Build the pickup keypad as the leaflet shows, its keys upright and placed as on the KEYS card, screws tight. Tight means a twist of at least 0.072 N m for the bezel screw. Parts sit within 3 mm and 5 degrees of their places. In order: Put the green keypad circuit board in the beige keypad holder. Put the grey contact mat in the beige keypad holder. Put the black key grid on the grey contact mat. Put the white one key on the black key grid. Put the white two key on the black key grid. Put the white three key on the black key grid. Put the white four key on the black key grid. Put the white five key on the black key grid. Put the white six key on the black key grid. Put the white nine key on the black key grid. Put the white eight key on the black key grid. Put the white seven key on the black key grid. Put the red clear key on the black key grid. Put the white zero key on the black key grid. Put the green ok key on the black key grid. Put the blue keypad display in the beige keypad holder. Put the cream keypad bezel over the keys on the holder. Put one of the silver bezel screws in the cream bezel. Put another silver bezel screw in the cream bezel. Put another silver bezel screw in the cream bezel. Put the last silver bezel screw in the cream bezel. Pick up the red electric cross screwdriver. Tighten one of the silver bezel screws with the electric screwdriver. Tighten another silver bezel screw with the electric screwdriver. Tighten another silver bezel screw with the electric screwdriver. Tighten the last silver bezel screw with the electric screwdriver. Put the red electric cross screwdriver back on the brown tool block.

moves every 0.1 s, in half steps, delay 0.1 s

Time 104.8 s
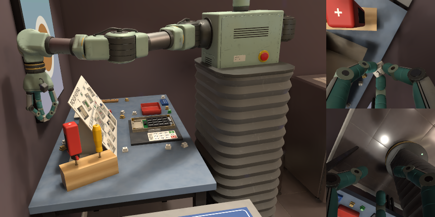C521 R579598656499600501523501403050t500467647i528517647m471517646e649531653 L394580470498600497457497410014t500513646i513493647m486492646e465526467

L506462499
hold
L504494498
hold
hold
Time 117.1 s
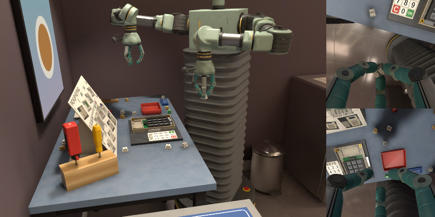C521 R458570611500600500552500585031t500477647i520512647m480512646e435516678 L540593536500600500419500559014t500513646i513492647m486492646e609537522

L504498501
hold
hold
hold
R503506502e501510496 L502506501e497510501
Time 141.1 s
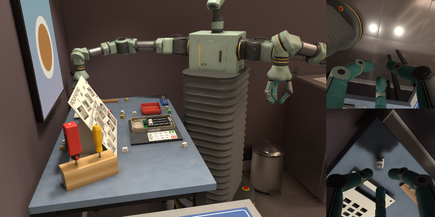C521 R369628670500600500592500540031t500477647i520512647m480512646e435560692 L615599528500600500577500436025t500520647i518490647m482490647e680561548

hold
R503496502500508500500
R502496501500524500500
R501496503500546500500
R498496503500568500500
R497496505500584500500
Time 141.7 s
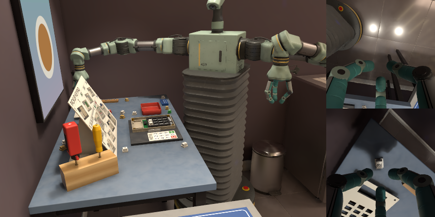C521 R369628670500600500597500525031t500477647i520512647m480512646e435560692 L615599528500600500577500436025t500520647i518490647m482490647e680561548

R495496504499592502500
R496496502499596502500
R497496505500596500500
R498496503500586500500
R498496503500570500500
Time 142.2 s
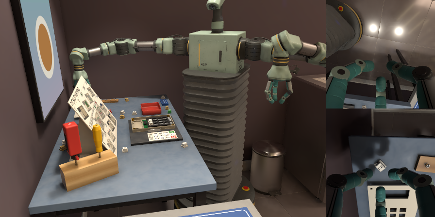C521 R368628671500600500592500460031t500477647i520512647m480512646e435560691 L615599528500600500577500436025t500520647i518490647m482490647e680561548

R499496502500548500500
hold
hold
hold
hold
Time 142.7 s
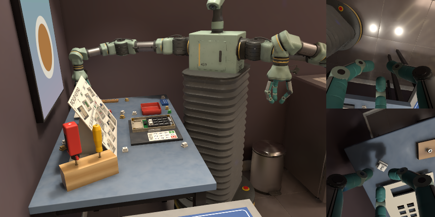C521 R367628671500600500578500437031t500477647i520512647m480512646e435561689 L615599528500600500577500436025t500520647i518490647m482490647e680561548

R504512501
R504530501
R504550501
R503558502
R503554502
R503542502
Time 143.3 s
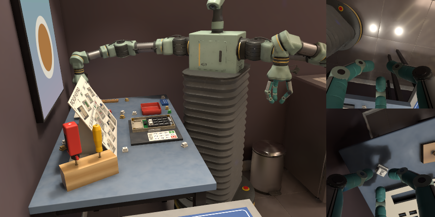C521 R367637671500600500578500437031t500477647i520512647m480512646e434565687 L615599528500600500577500436025t500520647i518490647m482490647e680561548

R503524499
hold
hold
R503496502
hold
hold
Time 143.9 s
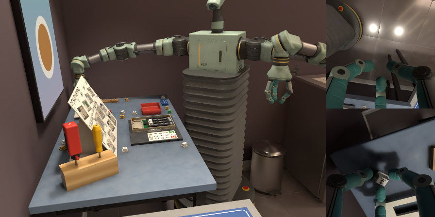C521 R367641671500600500578500437031t500477647i520512647m480512646e434567686 L615599528500600500577500436025t500520647i518490647m482490647e680561548

Rt500506500i496497500m507496500
Rm509495500
Rt500506500i495497500m504498500
Rt500506500i495497500m504498500
Rt500502500i497499500m501500500
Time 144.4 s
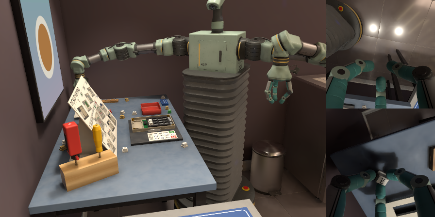C521 R367641671500600500578500437019t500483647i516509647m486508647e434567686 L615599528500600500577500436025t500520647i518490647m482490647e680561548

Rt500504498i495497497m506497497
R503496499t500507496i490494494m512493494
Rt500510495i487493492m515492492
Rt500512494i483492490m518491490
Rt500511494i483492490m518491489
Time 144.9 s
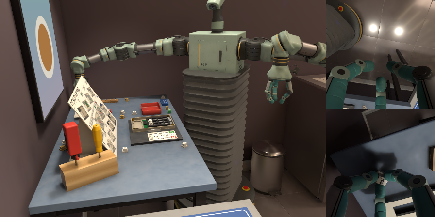C521 R367641671500600500578500437012t500487646i514506646m488506646e434567686 L615599528500600500577500436025t500520647i518490647m482490647e680561548

hold
hold
Ri483493490
hold
R503488502
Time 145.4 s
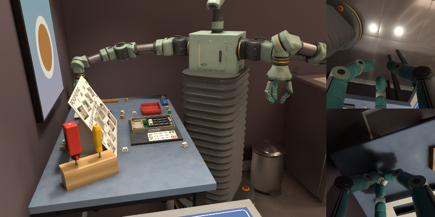C521 R367641671500600500578500437011t500488645i514506645m488506646e434567686 L615599528500600500577500436025t500520647i518490647m482490647e680561548

R503474502
R503452502
R504434501
R504426501
R504432501
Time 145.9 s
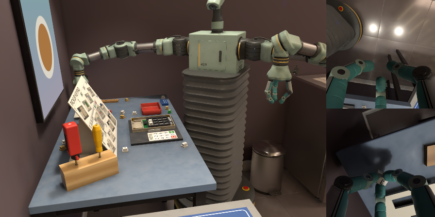C521 R367635671500600500578500437011t500488645i513506645m488506646e435564688 L615599528500600500577500436025t500520647i518490647m482490647e680561548

R504450501
R503470499
hold
Ri482494490m519491488
hold
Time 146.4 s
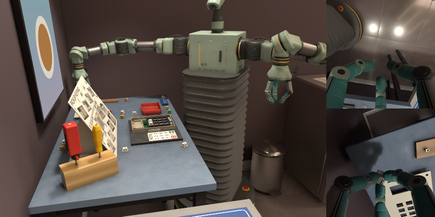C521 R367626671500600500578500437011t500488645i513507645m488506646e435560690 L615599528500600500577500436025t500520647i518490647m482490647e680561548

hold
B501502499
B504509493
L503500499 B509518485
B514528476
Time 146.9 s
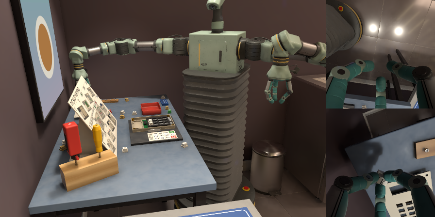C521 R368627672500600500577499437011t500488645i513507645m488506646e436560689 L615599528500600500576500435025t500520647i518490647m482490647e680561546

B518538469
B522546463
B526552457
B529557453
B531561449
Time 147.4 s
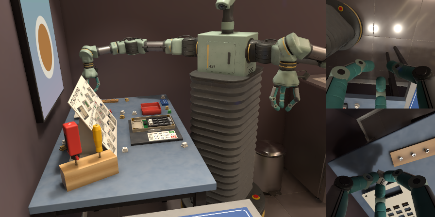C521 R384626676500600500570500428011t500488645i513507645m488506646e453560687 L613600504500600500568500427025t500520647i518490647m482490647e680561516

B532563448
Ri482494491m520492488 B532563447
B532562448
B530559451
B528554455
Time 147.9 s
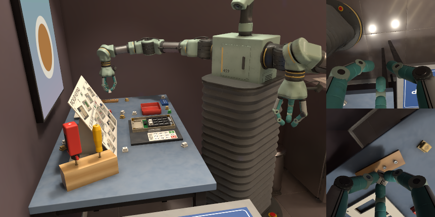C521 R410626680500600500555500416011t500488645i513507645m488507646e480560677 L603600469500600500553500415025t500520647i518490647m482490647e670561467

B524548460
B520541466
B516533473
B511523480
B506513489
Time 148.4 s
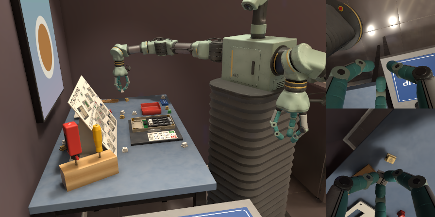C521 R430626679500600500543500410011t500488645i513507645m488507646e499560668 L592600444500600501541501409025t500520647i518490647m482490647e659561434

hold
hold
hold
Rt500509495i482495490m521492487
hold
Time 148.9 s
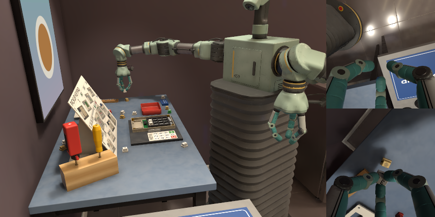C521 R432626680500600500541500409011t500488645i513507645m488507646e501560667 L590599442500600500540500408025t500520647i518490647m482490647e657561429

hold
hold
hold
hold
R512498479499502502500
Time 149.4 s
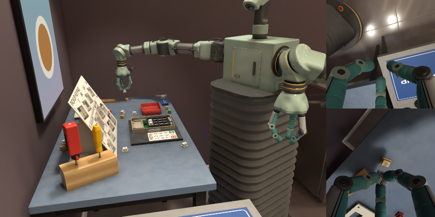C521 R432626680500600500541500409011t500488645i513507645m488507646e501560666 L590600441500600500540500408025t500520647i518490647m482490647e657561429

R525496454499504502500
R541496419496506502500
R554494397495508504500t500508496i481495490
R562496382492510504500
R563496376492510504500
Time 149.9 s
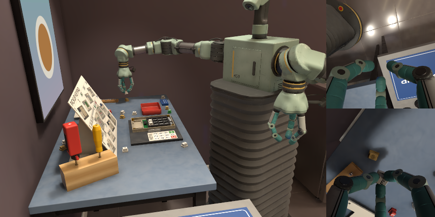C521 R437626669499600499539499408011t500488645i513507645m488507646e508560674 L590599441500600500540500408025t500520647i518490647m482490647e657561429

R565496375492510504500
R564496372493510503500
R565498375493510503500
R563498373492512502500
R565498375491512503500
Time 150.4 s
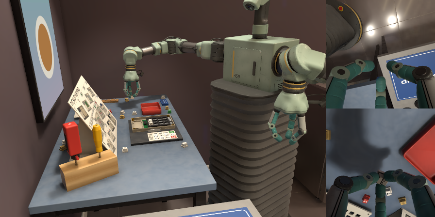C521 R449626643495600495532497405011t500488645i513507645m488507646e514560679 L590599441500600500540500408025t500520647i518490647m482490647e656561429

R565496375491510503500
R563496376491510503500
R563496376492510502500
R563498376492510502500e458496462
R562498375493510503500e452494453 Le499496497
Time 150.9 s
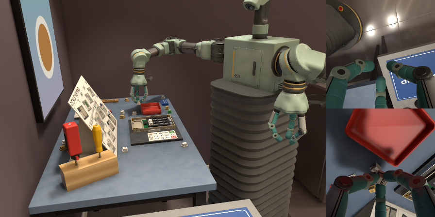C521 R461626617492599490525492403011t500488645i513507645m488507646e511561676 L590599441500600500540500408025t500520647i518490647m482490647e656561429

R562498375493510503500e447496446
R562498378493510503500e443500439
R557502389492510502500e447502436
R550508406492508502500t500507496i481496490m522492486e454504437
R533522438
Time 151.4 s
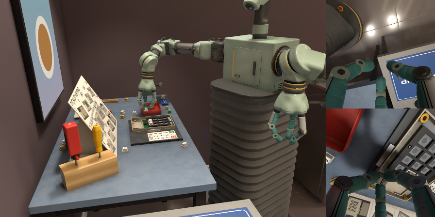C521 R474627588489598486517488402011t500488645i513507645m488507646e498560663 L590600441500600500540500408025t500520647i518490647m482490647e657561429

R518534466
R507528490
R503516499
Rt500507497
hold
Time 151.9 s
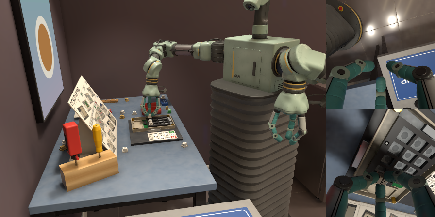C521 R477631582489598484516486402011t500488645i513507645m488507646e496562660 L590600441500600500540500408025t500520647i518490647m482490647e657561429

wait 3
R501498503
hold
R501498503
R501498503
hold
L502498501
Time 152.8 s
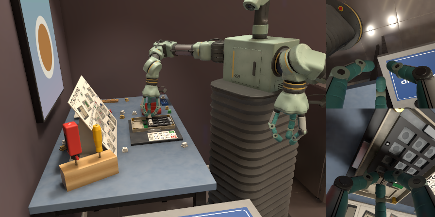C521 R477632582489598484516486402011t500488645i513507645m488507646e496562660 L590600441500600500540500408025t500520647i518490647m482490647e657561429

hold
R502498501499502502500
R502504501492504502500
R501510503483506500500
R502512504t501506497
R502510504
R502506501
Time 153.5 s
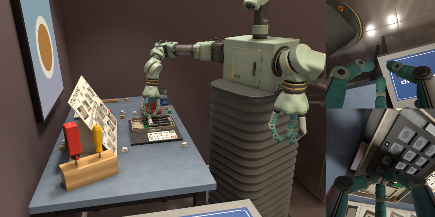C521 R477634582488597477513479403011t500488645i513507645m488507646e499563663 L590600441500600500540500408025t500520647i518490647m482490647e657561429

R502506501m523493486
hold
R504500505
R504498505502500501500t501506497
R505500506504500501500t501506497
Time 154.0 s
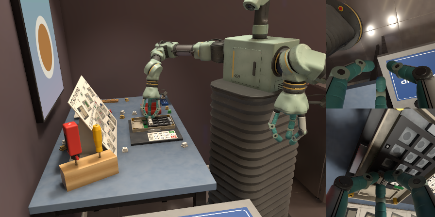C521 R477635582488597477513479403011t500488645i513507645m488507646e499564664 L590600441500600500540500408025t500520647i518490647m482490647e657561429

R505500503509500501500t501506497
R504500501510500500500t501506497
R503502499512500496500t501506497
R501502498513500492500t501506497m523492485
R498502499513500492500t501506497
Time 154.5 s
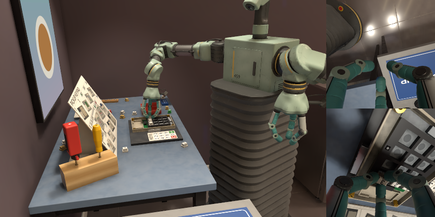C521 R477635583488598482513483402011t500488645i513508645m488507646e497564661 L590600441500600500540500408025t500520647i518490647m482490647e657561429

R498500499510500492500t501506497
R500500500506500495500t501506497
Rt501506497
Rt501505497
Rt501505497
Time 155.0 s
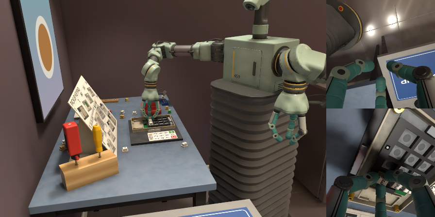C521 R477636582493599488513489401011t500488645i513508646m488507646e494563657 L590600441500600500540500408025t500520647i518490647m482490647e657561429

Rt501505497
hold
Rt500503499i490498496m512496494
Rt500500501i499500500m501500500
Rt500498500i501501500m499501500
Rt500497500i502501500m498501500
Rt500496499i503502499m498501499
Rt500497500
hold
